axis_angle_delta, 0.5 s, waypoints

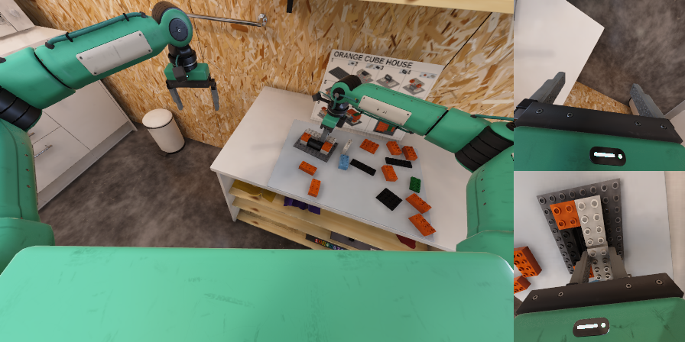R 665 -281 60, 0 0 -100, 82 -57 0, 30. L 620 199 235, 0 0 -100, 0 100 0, 110. Base. Camera 128 0 576, 57 1 -82, 1 -100 0

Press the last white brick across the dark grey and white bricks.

right position: -0.1 0.1 -1.0; rotation: 0.56 -0.82 -0.09 0.4; gripper: 0.1
left position: 0.0 0.0 0.0
base: 0.0 0.0 0.0
